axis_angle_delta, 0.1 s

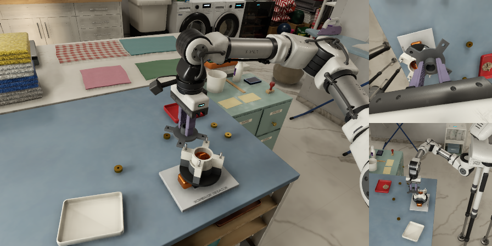R 636 215 182, 0 0 -100, 100 5 0, 27. Base. Camera 189 476 582, 70 -40 -60, -45 -89 7

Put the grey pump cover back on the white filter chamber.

position: -3.9 -2.5 -0.4; rotation: -0.03 1.00 -0.08 0.5; gripper: 0.0
base: 0.0 0.0 0.0
